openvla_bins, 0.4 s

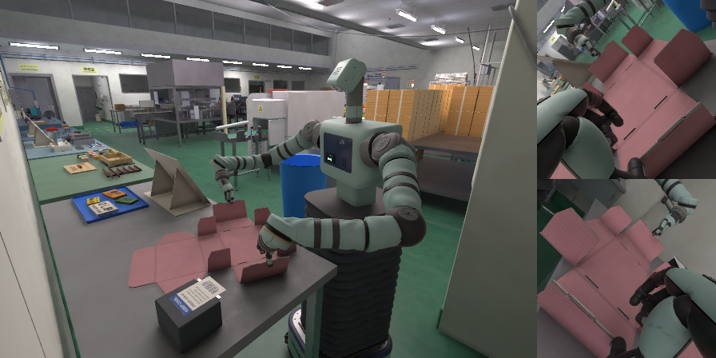R -171 111 1173, 7 99 15, 36 12 -93, 25, tips 11 15 89, 13 68 91, 5 37 63. L -10 236 788, -6 89 45, 37 44 -82, 25, tips 12 -14 89, 13 -68 91, 5 -37 62. Base. Camera 545, -1 -95 -31

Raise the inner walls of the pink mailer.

142 141 94 98 133 117 85 130 125 129 128 128 128 128 128 128 113 118 162 157 125 138 83 129 130 129 128 128 128 128 128 128 128 128 128
